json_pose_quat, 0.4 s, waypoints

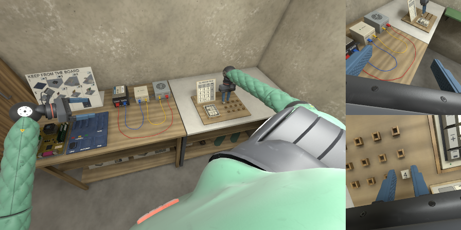R 523 -846 66, -29 13 -95, 40 92 0, 28. L 732 1 336, -1 -91 -42, -100 2 -1, 110. Base. Camera 124 -52 839, 51 -38 -77, -59 -81 0
{"right": {"position": [0.523, -0.846, 0.066], "rotation": [0.158, -0.201, -0.966, -0.033], "gripper": 0.028}, "left": {"position": [0.732, 0.001, 0.336], "rotation": [0.382, 0.589, -0.601, 0.381], "gripper": 0.110}, "base": [0.000, 0.000, 0.000]}

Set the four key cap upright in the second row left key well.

{"right": {"position": [0.523, -0.846, 0.048], "rotation": [0.155, -0.192, -0.969, -0.030]}, "left": {"position": [0.732, 0.001, 0.337], "rotation": [0.382, 0.589, -0.602, 0.381]}}
